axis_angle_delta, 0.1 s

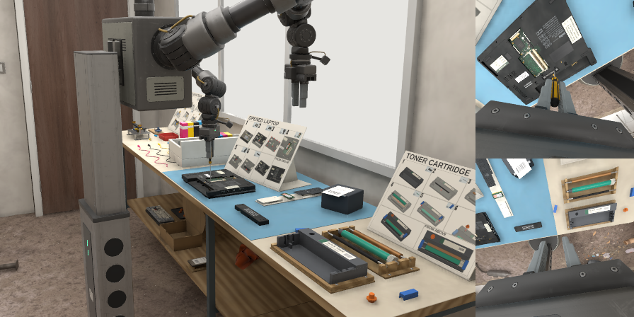R 449 -290 1242, 0 0 -100, -1 -100 0, 30. L 410 283 957, 0 0 -100, -77 -64 0, 14. Base. Camera -498 -1609 1457, 47 85 -24, 88 -48 0

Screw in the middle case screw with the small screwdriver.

right position: 0.0 0.0 0.0
left position: -0.1 0.0 0.0; rotation: 0.00 0.00 1.00 30.5; gripper: 0.0
base: 0.0 0.0 0.0
